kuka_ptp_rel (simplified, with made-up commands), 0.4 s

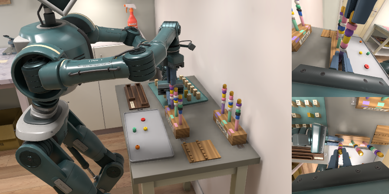R joints 96 8 -88 82 -85 93 -135, 457 33 972, 0 0 -100, 50 -87 0, 13. L joints 69 46 -96 94 -23 34 -97, 458 34 865, 4 -94 -34, -100 -4 0, 11. Torso joints 354. Base. Camera 423 -1051 1478, -6 88 -47, 100 4 -6

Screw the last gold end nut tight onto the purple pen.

R: PTP_REL {A1 2.42, A2 -0.12, A3 -2.75, A4 -0.15, A5 2.62, A6 -1.93, A7 47.78}
R: GRIP(7.1)
L: PTP_REL {A1 0.36, A2 0.13, A3 -0.10, A4 0.29, A5 -0.04, A6 -0.06, A7 0.34}
L: GRIP(0.1)
SET_torso({t1 -2.4})
